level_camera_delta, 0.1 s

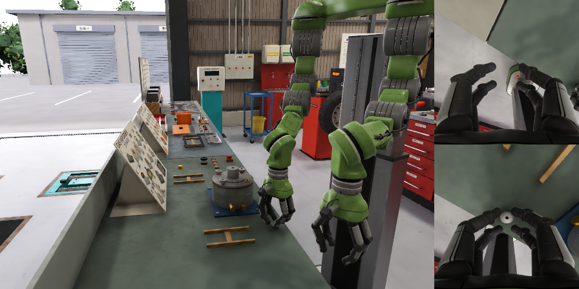R 179 488 827, 0 100 0, -72 0 69, 15, tips 18 -16 147, 18 16 147, -18 16 147, -18 -15 147. L 274 419 578, 0 100 1, -65 0 76, 37, tips 19 27 146, 18 -26 147, -18 -26 147, -18 27 146. Base. Camera 519, 0 28 96, 100 1 0

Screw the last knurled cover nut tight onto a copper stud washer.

R499512500500500500501t500500500i500500500m500500500r500500500 L500500500500500500501t500500500i500499500m500500500r500500500 B500500500
